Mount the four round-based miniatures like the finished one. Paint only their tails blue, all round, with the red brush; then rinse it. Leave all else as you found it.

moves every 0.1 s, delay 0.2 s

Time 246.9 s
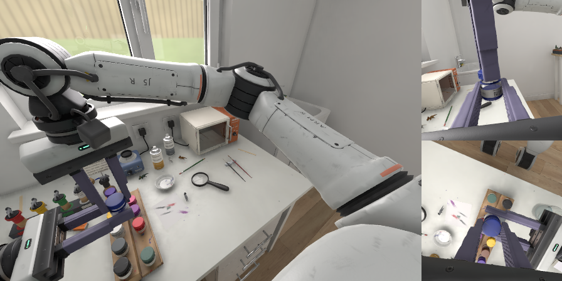C534 R448578301500600500432500427035e518526325 L453585305582500558558500418036e393592191 E465534

B517500496
hold
hold
hold
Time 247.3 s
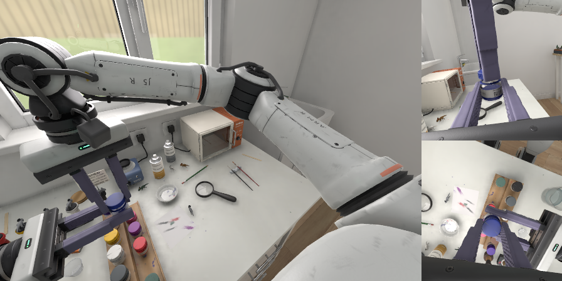C534 R448579301500600500432500427035e518526325 L453585305582500557557500418036e393592191 E465534

hold
hold
hold
hold
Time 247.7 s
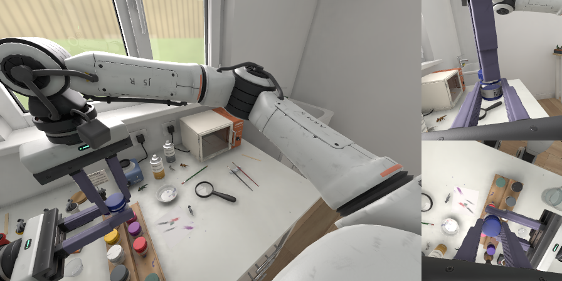C534 R448578302500600500432500427035e517526326 L453585305582500558558500418036e392592191 E465534

R502482501e504483497 L500500500
R506467505500502500500e507472495
R522475516500506500500e524479504
R538494529500511500500e543488513
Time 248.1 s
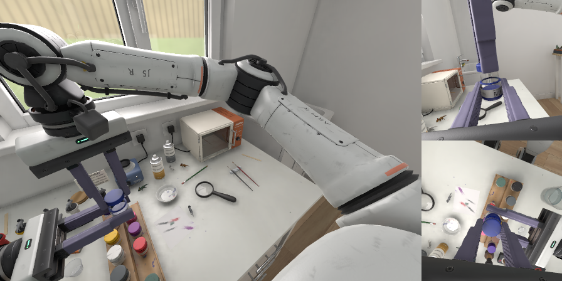C534 R449573302500600501431500427035e518524325 L453585305582500557557500418036e393592191 E465534

R546510536499513500500e551499516
R546519536499513500500
R546523535500513499500
R546524535500513499500
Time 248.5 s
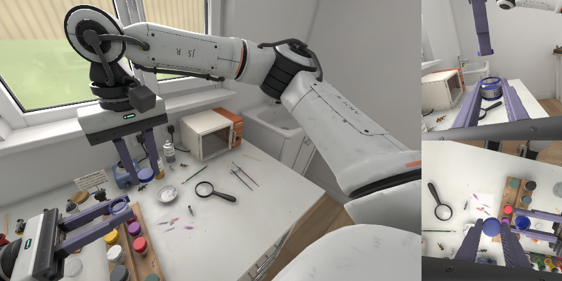C534 R465572315499600500420499440035e535518329 L453585305582500557557500418036e392592191 E465534

R546524535500513499500
R546523536500513499500e547514500
R546523536500513499500
R546523536500513500500
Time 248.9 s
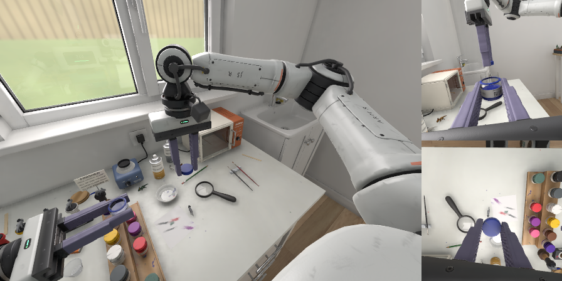C534 R485583331499600500410499457035e557526334 L453584305582500557557500418036e392592191 E465534

R546523536501513500500
R546523536501513499500
R546523536500513499500
R546523536500513500500
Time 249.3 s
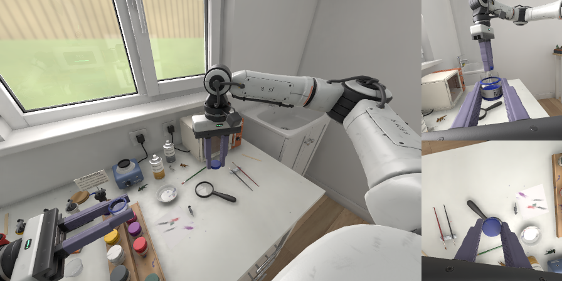C534 R506593347499600500403499476035e577533331 L453585305582500557557500418036e392592191 E465534

R546523536501514500500
R546523535501514499500
R546523535501513499500
R545523536501513500500
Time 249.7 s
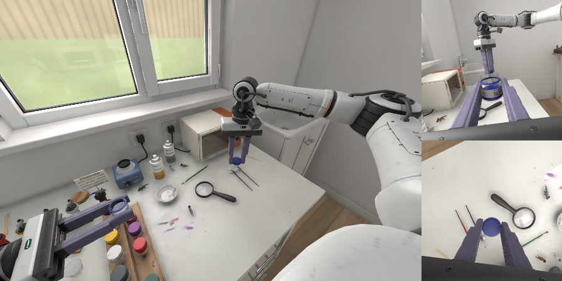C534 R526603363499600500400499497035e590539326 L453585305582500557557500418036e392592191 E465534

R546523537501513500500
R546523536500513500500
R546523536500513500500
R544524536501513499500e495503504
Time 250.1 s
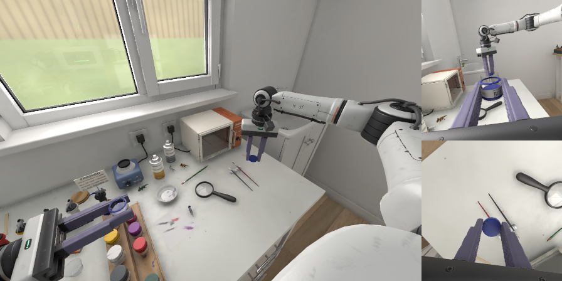C534 R547614379499600499401500517035e596543322 L453585305582500558558500418036e392592191 E465534

R542526534501512499500e488504508
R538528532501511500500
R528536523501508500500
R516542514501505499500
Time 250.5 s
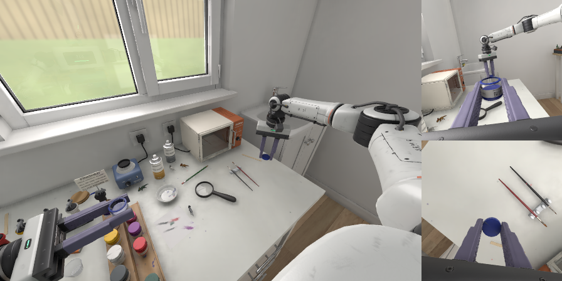C534 R567625394499600499407500536035e593545324 L453585305582500558558500418036e392592191 E465534

R506538507
R500531503
R498521500501500500500
R499514500
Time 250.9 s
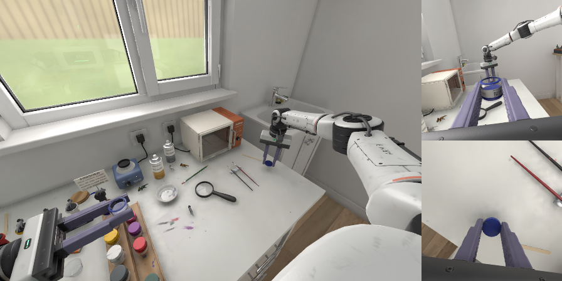C534 R574641399500600499409500542035e585552328 L453585305582500557557500418036e392592191 E465534

R500509500
R499506500
hold
R499501500
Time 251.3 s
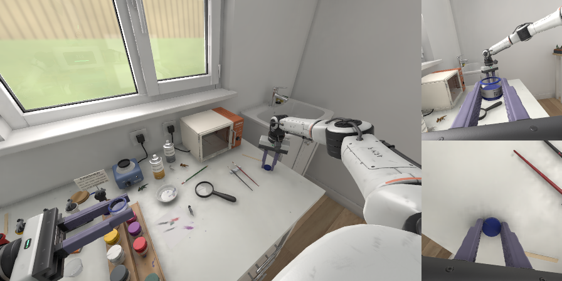C534 R573647399500600500409500542035e583555328 L453584305582500557557500418036e392592191 E465534

hold
hold
R500501500500500500513
hold
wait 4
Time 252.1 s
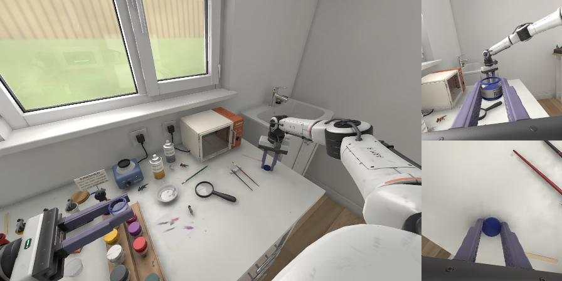C534 R573648399500600500409500542043e583556329 L453585305582500557557500418036e392592191 E465534

R500492499500501500500
R500478499500502500500
R493466499503511503500
R485463497506527507500
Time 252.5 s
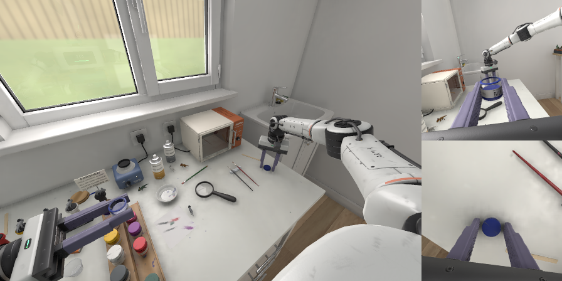C534 R573647399500600500409500542048e583555328 L453585305582500557557500418036e392592191 E465534

R479469495508538510500
R477479494508541513500
R476486494507542515500
R476490494505542517500
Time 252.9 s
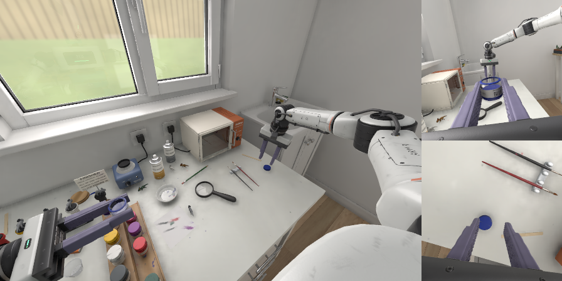C534 R567632398493599510430488571048e596548322 L453584305582500557557500418036e392592191 E465534

R475491494504542519500
R476491494503541520500
R476491494501540522500
R476492494500539525500
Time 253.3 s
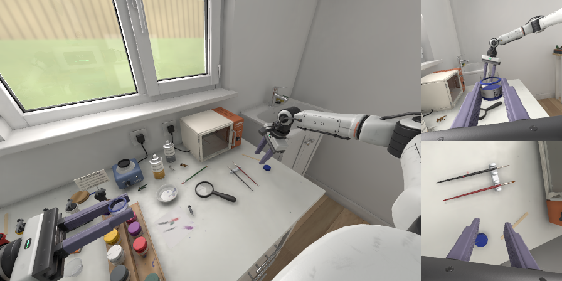C534 R557627395481594528491470595048e607546313 L453584305582500557557500418036e392592191 E465534

R477495494499536526500
R479500494498533525500
R482508495497529523500
R486519497498522518500
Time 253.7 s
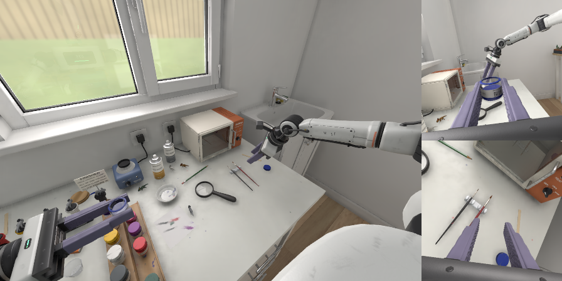C534 R546623393469585543554478581048e612545307 L453584305582500557557500418036e392592191 E465534

R491523498499514512500
R495514498499506506500
hold
R501500500
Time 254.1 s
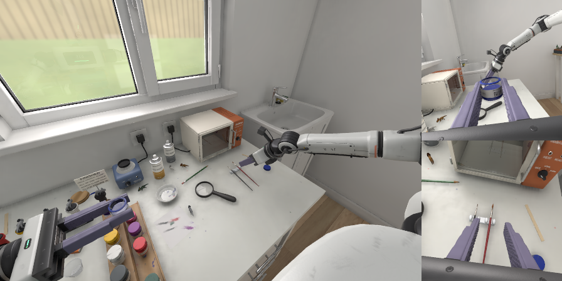C534 R540630391464577553581499558048e612546307 L453585305582500557557500418036e392592191 E465534

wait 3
R501500500
hold
hold
R501512500500500500476
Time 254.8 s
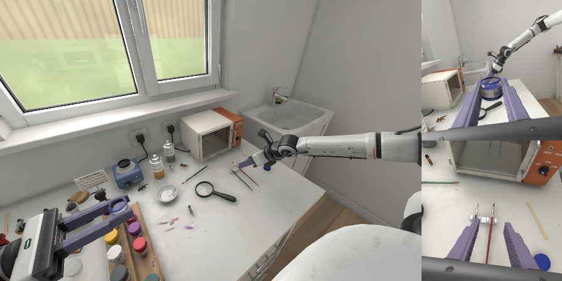C534 R540631391463577553582500557048e612546307 L453585305582500557557500418036e392592191 E465534

R501524500
R500527500
R500524500
R500519500e493502509
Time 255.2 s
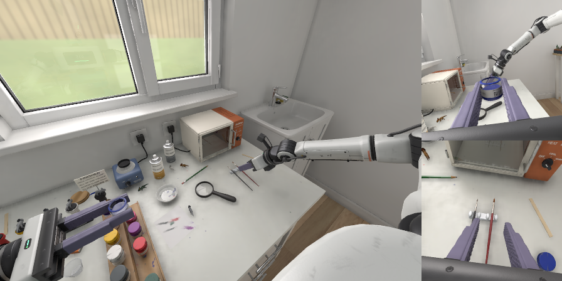C534 R540638391463577552582500557040e611547309 L453585305582500557557500418036e392592191 E465534

R500515499
R500507501
R501504499
hold
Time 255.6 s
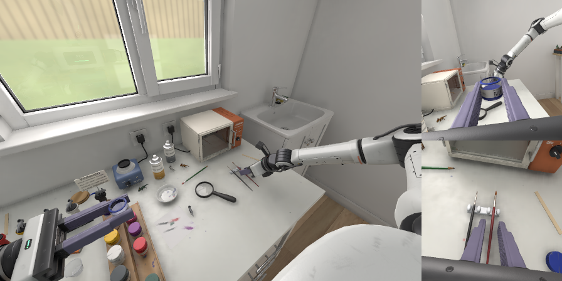C534 R540646391463577553582500558024e608549312 L453585305582500557557500418036e393592191 E465534

hold
R500500500500500500476
hold
hold
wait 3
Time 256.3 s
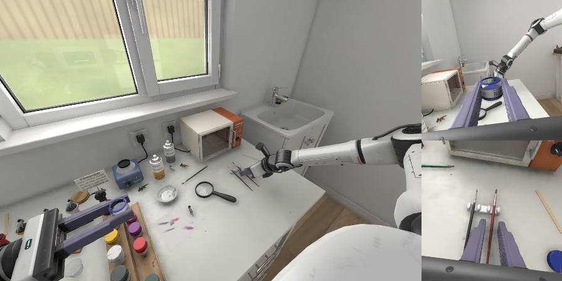C534 R540646391463577553582500557014e607550312 L453585305582500557557500418036e393592191 E465534

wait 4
R500484500
R500468500
R500455500
R499448500
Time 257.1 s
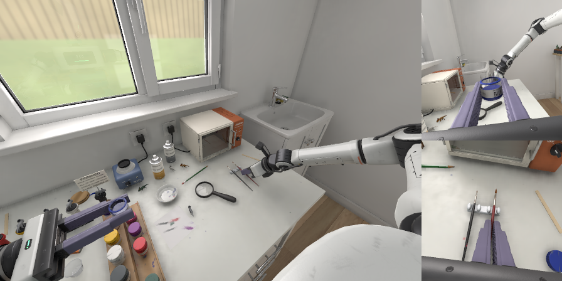C534 R540643391463576553582500557005e609549311 L453585305582500557557500418036e393592191 E465534

R499444500
R500444500
R500446500
R500449500
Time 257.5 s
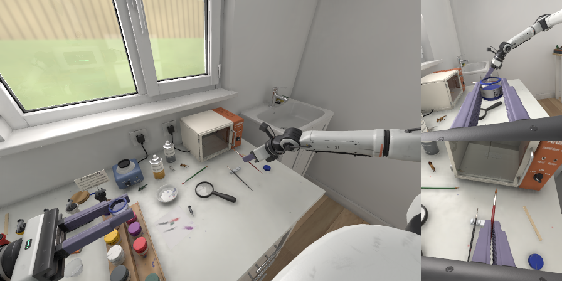C534 R540621391463577553582500557005e615545304 L453585305582500557557500418036e393592191 E465534

R500459500
R500472501
R499486501
hold
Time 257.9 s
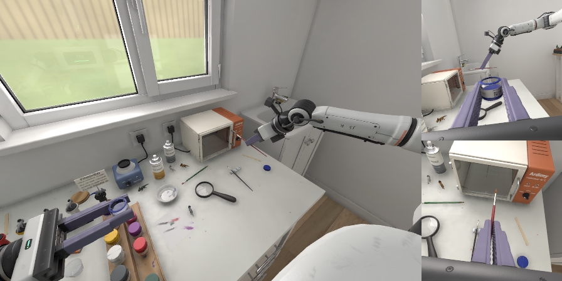C534 R541599390463577552582500557005e617543301 L453585305582500557557500418036e393592191 E465534

hold
hold
hold
hold
B499500503
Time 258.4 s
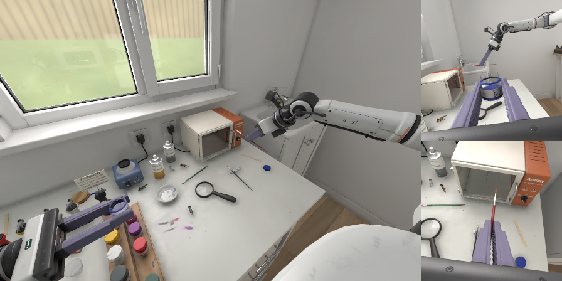C534 R540596391463577553582500557005e617543301 L453585305582500557557500418036e393592191 E465534

B499500511
B500500523
L499500500 B501500535
B500500545
R499500500 B500500554
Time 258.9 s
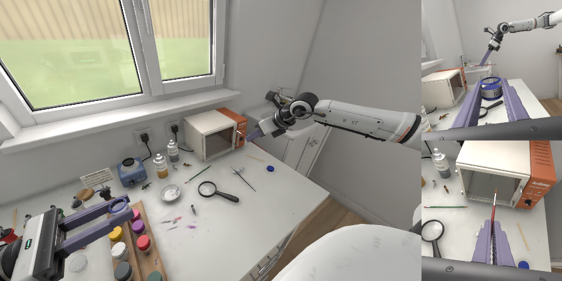C534 R540596391463577553582500557005e617543301 L453585305582500557557500418036e392592191 E465534

R499499500 L500500499 B500500562
B500500569
R499500500 L499500500 B500500573
B500500575
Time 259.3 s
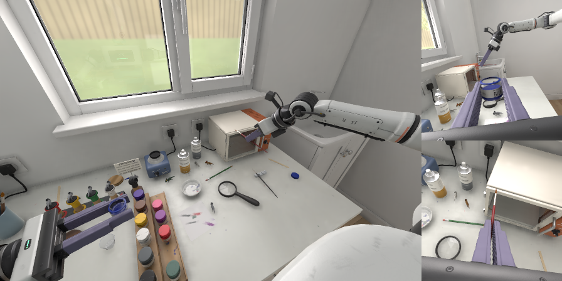C534 R540596391463577552582500557005e617543301 L452585305582500558558500418036e392592191 E465534

B500500575
R500500500 B500500574
B500500570
B500500564
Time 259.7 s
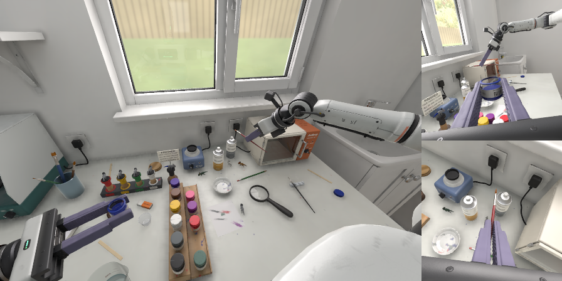C534 R540596391463577552582500557005e617543301 L452585305582500558558500418036e392592191 E465534

B500500557
L501500500 B500500549
R501500500 B500500539
B500500527
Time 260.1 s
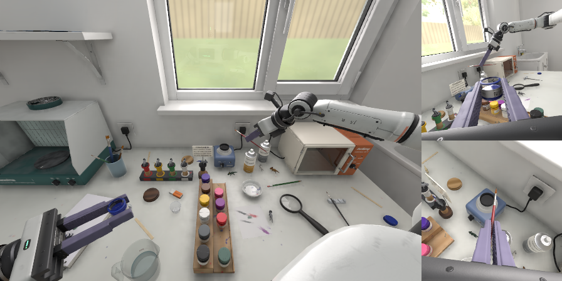C534 R540596391463577552582500557005e617543301 L452585305582500558558500418036e393592191 E465534

B500500515
R502500500 L502500501
hold
hold
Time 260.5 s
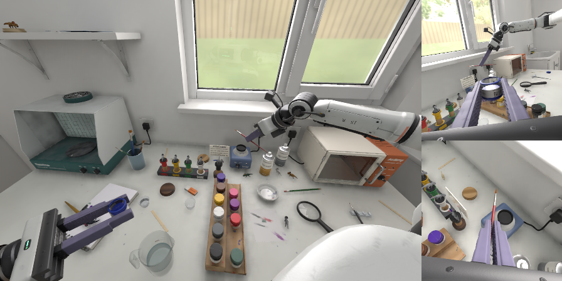C534 R540596391463577553582500557005e617543301 L452585305582500557557500418036e393592191 E465534

hold
hold
R489494489504488495500
R476487478508476489500
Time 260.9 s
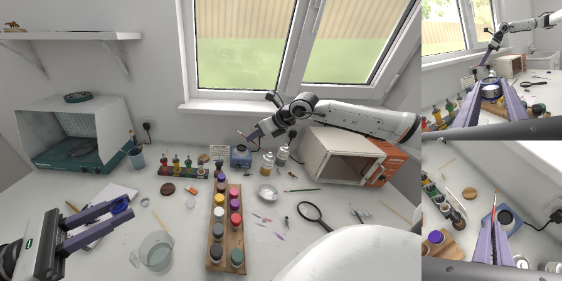C534 R540596391463577553582500557005e617543301 L453585305582500557557500418036e393592191 E465534

R467481470512467486500
R462479464515461484500 L500500500
R460478462517458484500
R459478462518458485500
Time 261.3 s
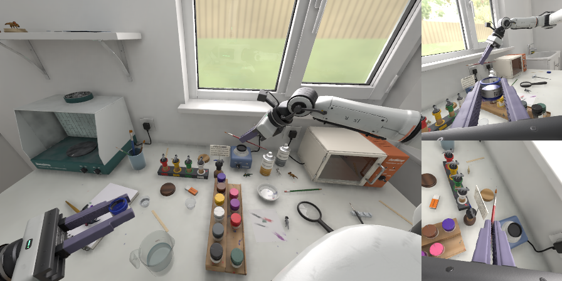C534 R529590381456576548552478582005e617543301 L453585305582500557557500418036e393592191 E465534

R459478462519458486500
R460477462521458487500
R460477462522458488500
R460478462523459489500
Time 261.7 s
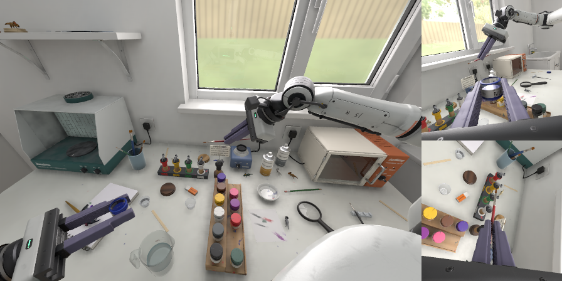C534 R511580363446575539487447584005e615543304 L453585305582500557557500418036e393592191 E465534

R460478462524460491500
R460477462525460492500
R460477462526460493500e477492520
R460477461527460494500e475489521
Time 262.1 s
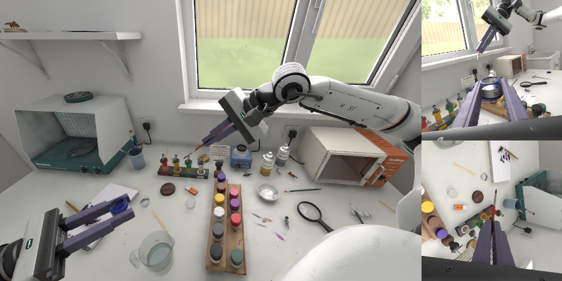C534 R494570346437572529437431536005e608542312 L453585305582500557557500418036e393592191 E465534

R460477462528461496500
R460477462529462497500
R461476462530462498500
R461477462531463499500
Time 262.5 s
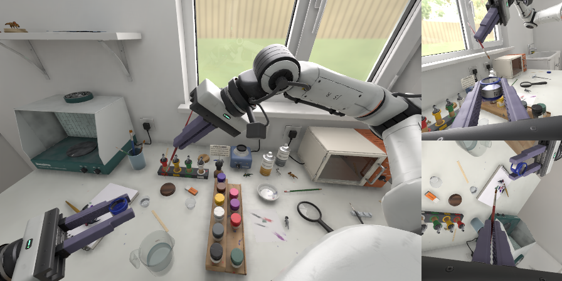C534 R476560329429568518431437465005e597538321 L453585305582500557557500418036e393592191 E465534

R460477462532464501500e462487516
R461479462532465502500e462486513
R465492465530468503500e466493510
R470508470526473503500e472501508
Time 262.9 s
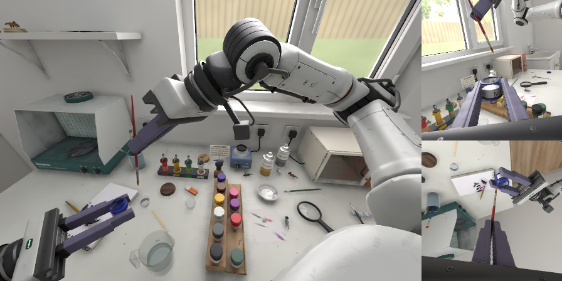C534 R458549312422563507467470411005e580533330 L453585305582500557557500418036e393592191 E465534

R482525482516483503500e487511505
R493536493
R500536499501499501500
R501529500
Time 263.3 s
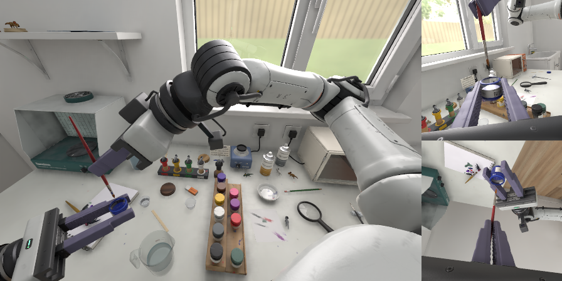C534 R448555302419559500500500400005e568533333 L453585305582500557557500418036e393592191 E465534

R500516500
hold
hold
hold
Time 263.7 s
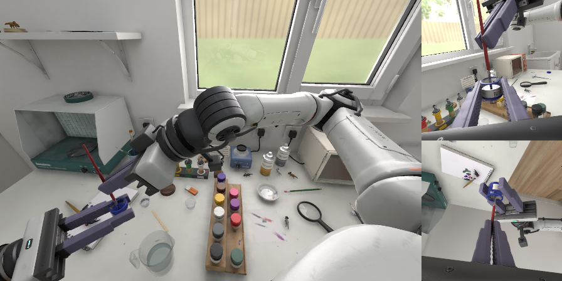C534 R448565301419558500500500400005e569539334 L453585305582500557557500418036e393592191 E465534

hold
hold
R500500501
R500500502
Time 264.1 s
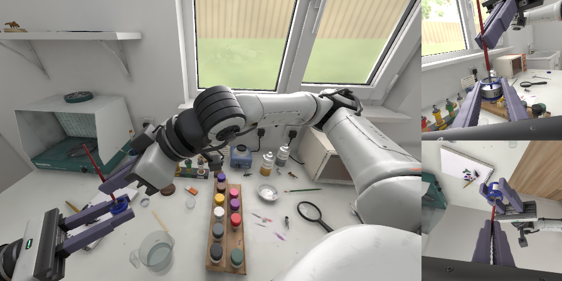C534 R448565301419558500500500400005e569539334 L453585305582500557557500418036e393592191 E465534

hold
hold
hold
R500483500
